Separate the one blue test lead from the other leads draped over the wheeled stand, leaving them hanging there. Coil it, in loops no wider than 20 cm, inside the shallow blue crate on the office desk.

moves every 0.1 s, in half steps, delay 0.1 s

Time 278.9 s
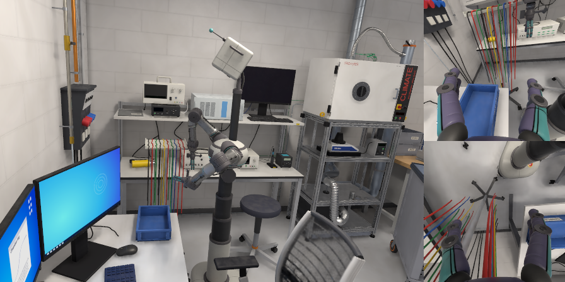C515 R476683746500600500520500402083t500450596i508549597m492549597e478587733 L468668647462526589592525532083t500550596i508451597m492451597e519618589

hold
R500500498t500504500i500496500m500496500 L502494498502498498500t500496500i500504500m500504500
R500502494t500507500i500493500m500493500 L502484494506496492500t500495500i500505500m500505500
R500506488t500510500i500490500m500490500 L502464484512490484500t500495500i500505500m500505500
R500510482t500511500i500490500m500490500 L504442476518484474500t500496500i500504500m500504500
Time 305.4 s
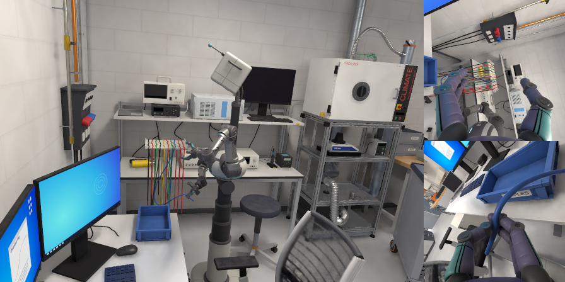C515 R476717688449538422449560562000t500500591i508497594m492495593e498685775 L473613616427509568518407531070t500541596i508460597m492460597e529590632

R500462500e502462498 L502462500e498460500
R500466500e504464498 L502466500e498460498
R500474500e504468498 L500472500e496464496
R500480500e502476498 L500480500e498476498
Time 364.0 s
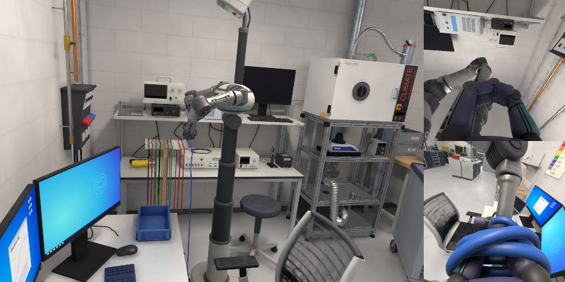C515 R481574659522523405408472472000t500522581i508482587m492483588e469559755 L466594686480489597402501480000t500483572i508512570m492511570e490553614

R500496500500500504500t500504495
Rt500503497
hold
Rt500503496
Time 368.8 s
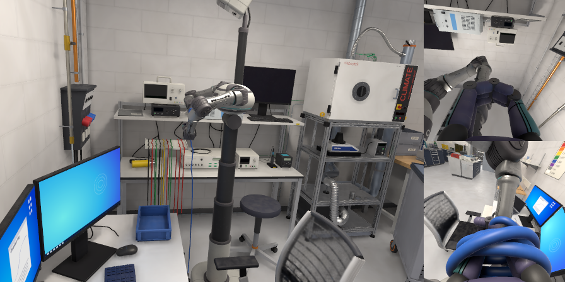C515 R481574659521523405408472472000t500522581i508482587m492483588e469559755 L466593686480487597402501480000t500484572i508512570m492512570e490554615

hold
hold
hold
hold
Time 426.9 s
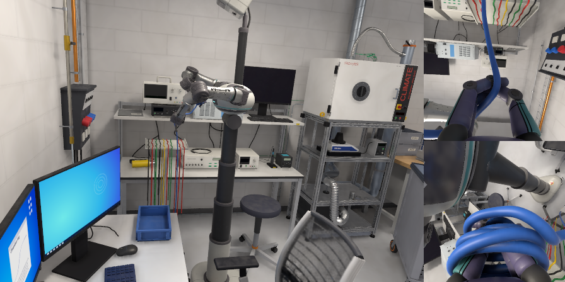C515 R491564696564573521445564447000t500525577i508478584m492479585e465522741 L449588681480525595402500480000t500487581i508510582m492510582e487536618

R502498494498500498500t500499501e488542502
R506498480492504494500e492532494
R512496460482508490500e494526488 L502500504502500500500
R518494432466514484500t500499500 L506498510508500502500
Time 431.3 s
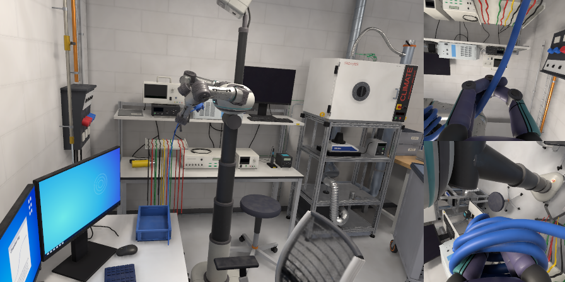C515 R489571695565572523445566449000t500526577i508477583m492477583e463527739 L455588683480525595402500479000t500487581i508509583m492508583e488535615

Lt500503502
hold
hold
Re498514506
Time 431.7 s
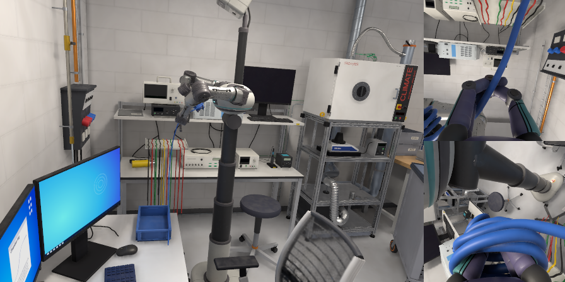C515 R489571695565573523445566448000t500526577i508477583m492477583e463527739 L455588683480525595402500479000t500487580i508509583m492508583e488535615

Re494532508
R506498490492502500500
R512496476484504494500
R518496454470510488500 L500500502504502502500t500503503
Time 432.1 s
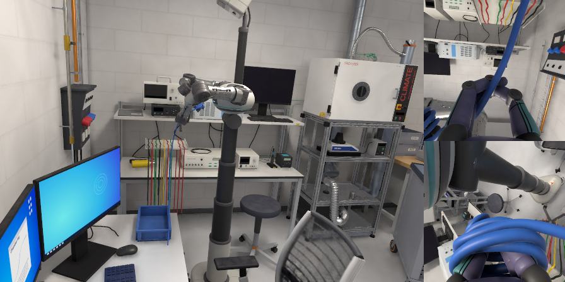C515 R490571694566572520445565447000t500526577i508477583m492477583e463531740 L455588683480525595402500479000t500487581i508509583m492509583e488535615

R524494430456516484500 L502500506512502502500
R522490412440524486500 L504498510522500504500t500503503
R512488402428530492500 L508494512530500506500
R492486404426534504500 L510492510532500506500
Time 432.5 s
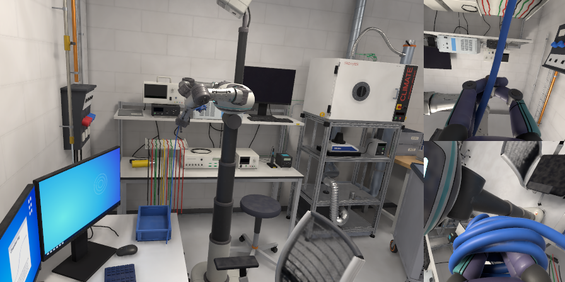C515 R494569674574563478441545433000t500525578i508477583m492477582e462539740 L456587685480511597402500480000t500487581i508510583m492509583e489541614

R470486410430538516500m500498497 L510494508528500506500
R456488422436540528500t500499500i500498497m500498498 L510496506522500506500t500502502
R446490432444542538500 L508496502518500504500
R442492446458542544500 L506496502516500502500
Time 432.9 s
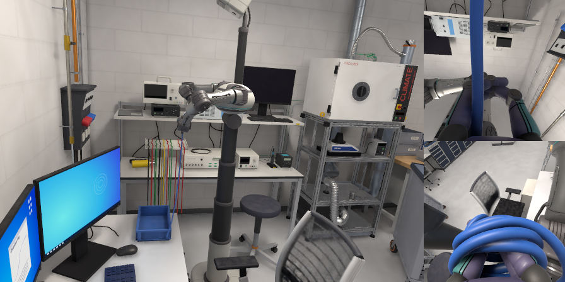C515 R484567656549553431418501442000t500525578i508476582m492476582e462544741 L458586686480493598402500480000t500487581i508510583m492509583e490548614

R442498458470540548500i500499498 L506496502512500502500
R446500468480536546500e504412480 L504498502508500502500
R456500480490526538500 L504500500
R464500488496518534500
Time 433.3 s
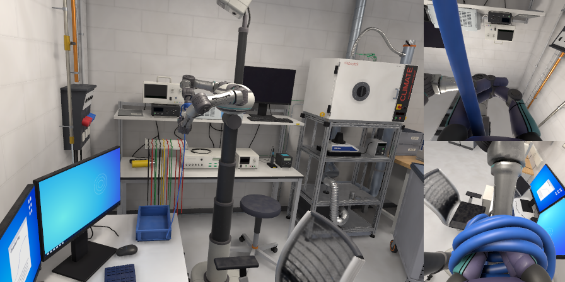C515 R472568649512551415412466467000t500525578i508476582m492476582e463530739 L459585686480487597402500480000t500487581i508510583m492509583e490550613

R462502488500520532500
R454504492504526536500 L502502502498500500500
R438510496512534546500 L502502500496500500500t500503503
R424514502524540554500 L502500498492500500500
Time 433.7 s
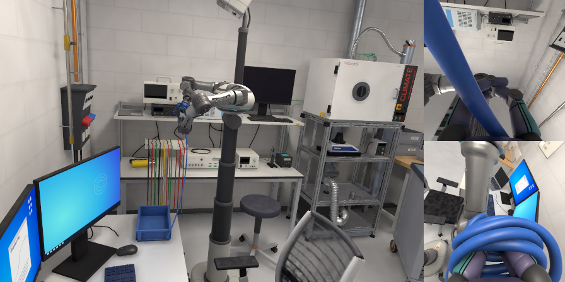C515 R463569647487553416418447480000t500525577i508476581m492476582e462535738 L459585686480488597402500480000t500487581i508510583m492509583e490550613

R418518514538540554500 L500500496486500498500
R418522528550538546500t500499501 L500502498482500496500
R422524544562536536500e508464456 L500504498480500496500t500502502
R428524562570534526500 L502506498476500494500t500502501
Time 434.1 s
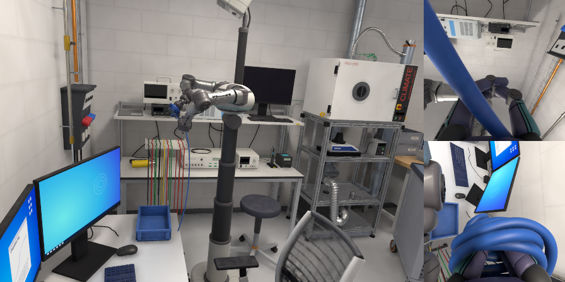C515 R442574653440564451438425478000t500525578i508476581m492476582e463531728 L459586685480501598402500480000t500487581i508510583m492509583e490545613

R438524578576530512500i500499499 L502506498474498494500
R452520590578526498500 L502506498474498496500
R474512602576524482500e506484492 L504506498476500496500
R498506610574522466500t500499500 L504504498476500494500t500502502
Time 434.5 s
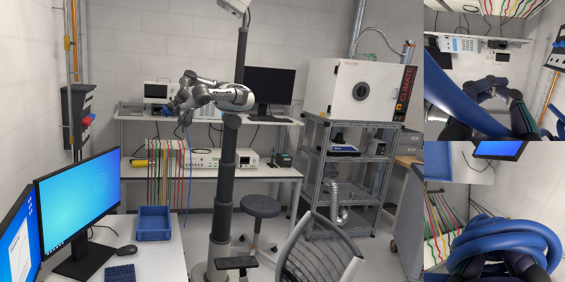C515 R432579671433574499434440455000t500525578i508476582m492476582e465526722 L459588684480519596402499480000t500487581i508510583m492509583e489539613

R524504614566518452500 L502504500478498496500
R550506610556514440500 L502502500482498496500
R576506600544512430500i500499498 L500502498486500496500t500502503
R600504582532512424500 L500502496490500498500
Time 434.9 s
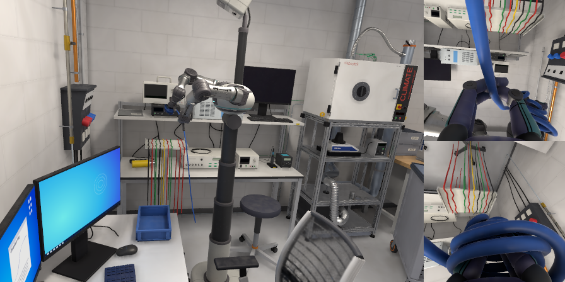C515 R439580695466584543415493447000t500525578i508476582m492476582e465523726 L459589684481534592402500480000t500487581i508510583m492509583e489533614

R618500554516512420500m500498497 L502500498
R626496526500514418500e498504530 L502498500502500502500
R626494494486514418500 L500498500506500502500
R620492466470516422500 L500498498510500502500t500503502
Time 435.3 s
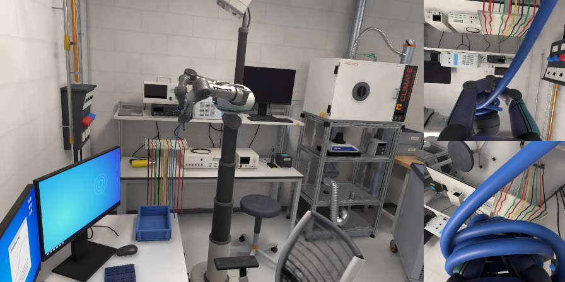C515 R469580704528583549426551456000t500525578i508476582m492476582e464525735 L460589684481535592402500480000t500487581i508510583m492508584e489532614

R602494444456518430500 L500496500516500504500
R582494428446520440500e490562518 L500496502520500504500
R556490416436524452500 L498496504524500504500t500502502
R532488412430528466500t500499501 L498494504526500506500
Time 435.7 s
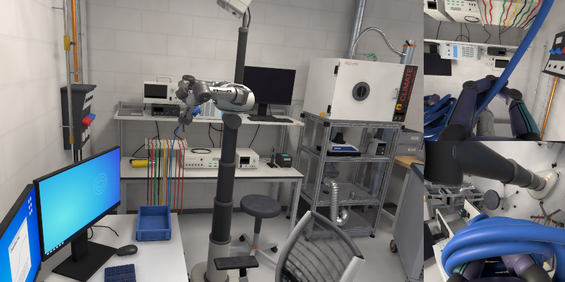C515 R486579691565574517445562445000t500525577i508476582m492476582e462533738 L459588684480524595402500480000t500487581i508510583m492509583e489536613

R510486412426530482500 L500494504526500506500
R492486418426534496500 L502494502526500504500
R480486426428536508500 L502494502524500504500t500503502
R470486432434538522500t500499500 L500496504522500504500
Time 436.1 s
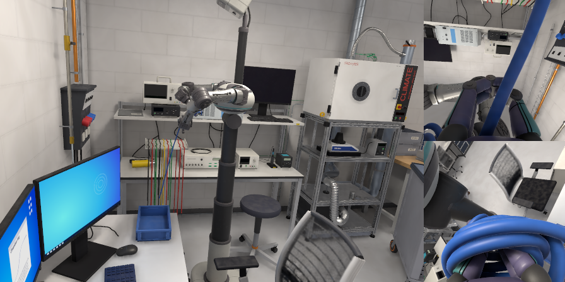C515 R487576672570560463435534432000t500525578i508476581m492476582e462544742 L459587685480504598402500480000t500487581i508510583m492509583e490543612

R462488440444540534500m500499498 L500496504520500504500t500503503
R460490448454540542500i500500499 L502496502516500504500
R460492458466538544500e498468506 L502498502512500504500
R464492468476532538500e494446494 L502498502508500502500
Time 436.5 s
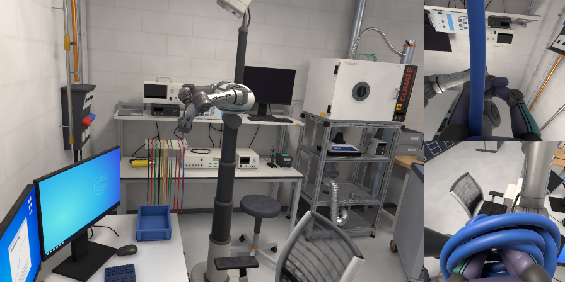C515 R478574659538552424414490449000t500525578i508475581m492475582e463547747 L459585685480490597402500480000t500487582i508510583m492509583e490548613

R474494478486520528500e496446486 L502500502506500500500t500502502
R484496488494512518500e498460488 L500500502t500502501
Re500474492
L502502504500500502500
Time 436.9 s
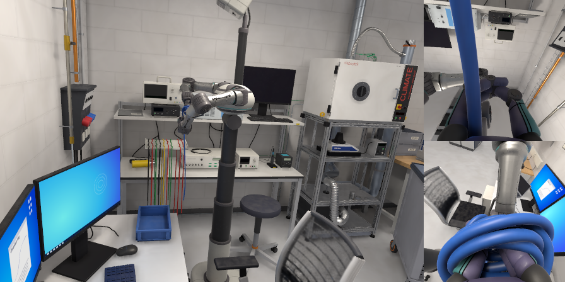C515 R473573655518550415412470464000t500525578i508475581m492475582e463538745 L459585685480487597402500480000t500487581i508510583m492509583e490550613

R500498500500500502500
L502500502
Lt500502502
hold
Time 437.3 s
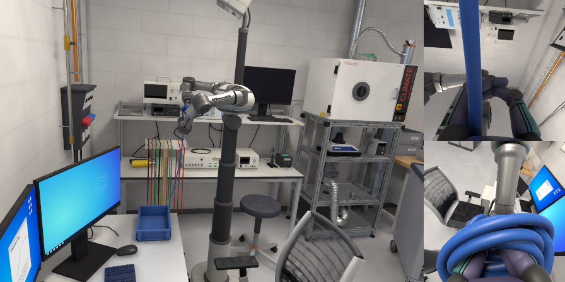C515 R473573655518549415412469464000t500525578i508475581m492475582e463536745 L459585685480487597402499480000t500487581i508510583m492509583e490550613

Lt500502503
Rt500499501
hold
hold
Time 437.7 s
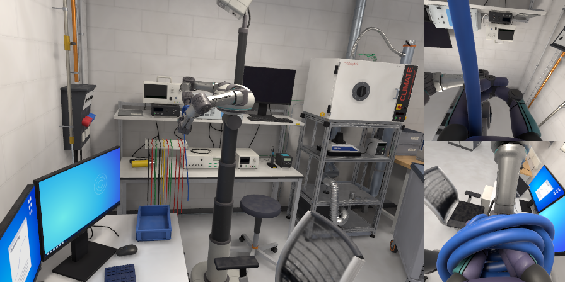C515 R473573655518549415412469464000t500525578i508475581m492475582e463536745 L459585685480487597402499480000t500487582i508510583m492509583e490550613

hold
Lt500502502
Lt500502501
Rt500499500
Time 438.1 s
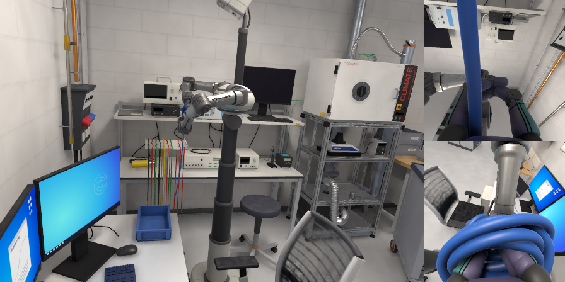C515 R473573655518549415412469464000t500525578i508475581m492475582e463536745 L459585685480487597402499480000t500487581i508510583m492509583e490550613

hold
hold
Rt500499501 Lt500502502
hold
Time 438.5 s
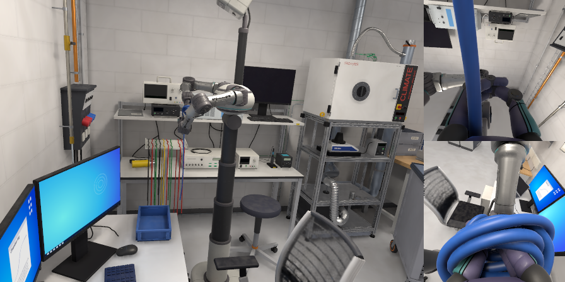C515 R473573655518549415412469464000t500525577i508475581m492475582e463536745 L459585685480487597402499480000t500487581i508510583m492509583e490550613

hold
Lt500502503
hold
hold
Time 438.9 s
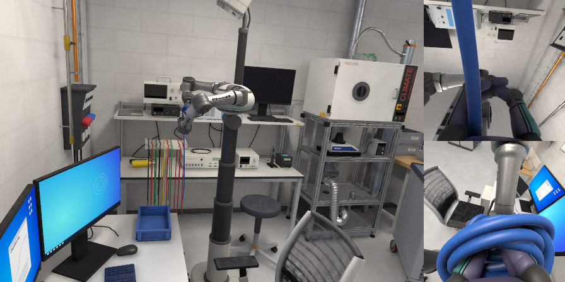C515 R473573655518549415412469464000t500525578i508475581m492475582e463536745 L459585685480487597402499480000t500487581i508510583m492509583e490550613

Rt500499500
hold
Lt500502501
Rt500499501
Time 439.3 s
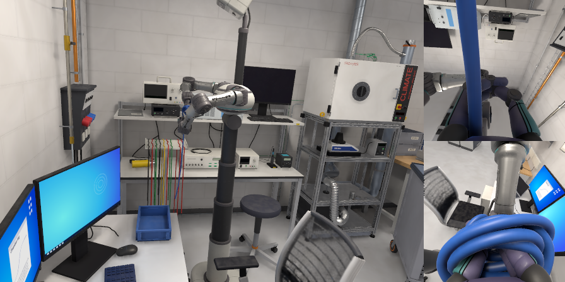C515 R473573655518549415412469464000t500525577i508475581m492475582e463536745 L459585685480487597402499480000t500487582i508509583m492509583e490550613

hold
hold
hold
hold
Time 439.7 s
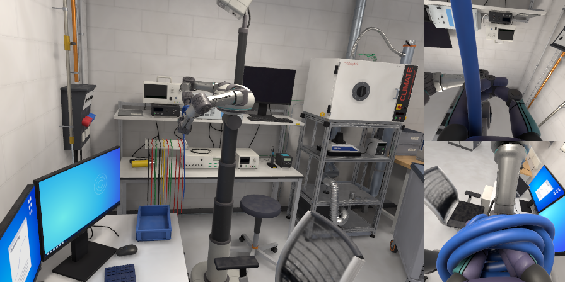C515 R473573655518549415412469464000t500525578i508475581m492475582e463536745 L459585685480487597402499480000t500487581i508509583m492509583e490550613

hold
Rt500499500 Lt500502502
hold
Lt500503503
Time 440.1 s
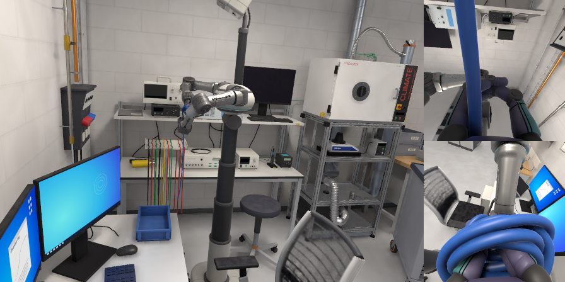C515 R473573655518549415412469464000t500525578i508475581m492475582e463536745 L459585685480487597402499480000t500487581i508510583m492509583e490550613

Rt500499501
hold
hold
Lt500502502
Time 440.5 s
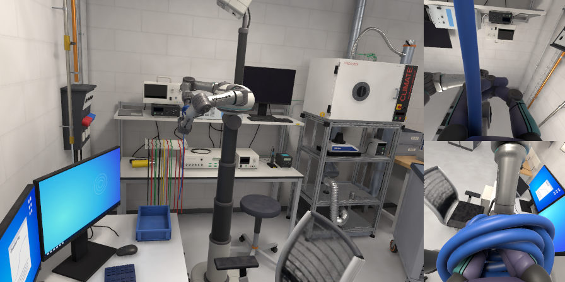C515 R473573655518549415412469464000t500525578i508475581m492475582e463536745 L459585685480487597402499480000t500487581i508510583m492509583e490550613

Lt500502501
hold
Rt500499500
hold
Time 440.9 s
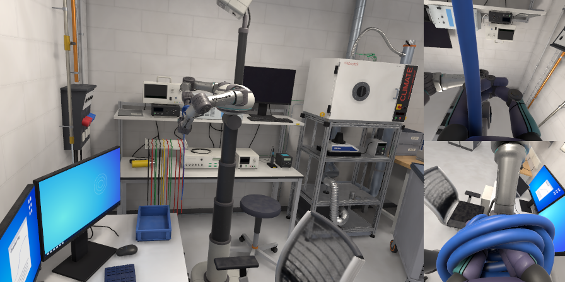C515 R473573655518549415412469464000t500525578i508475581m492475582e463536745 L459585685480487597402499480000t500487580i508510583m492509583e490550613

Lt500502502
Rt500499501
Lt500502503
hold
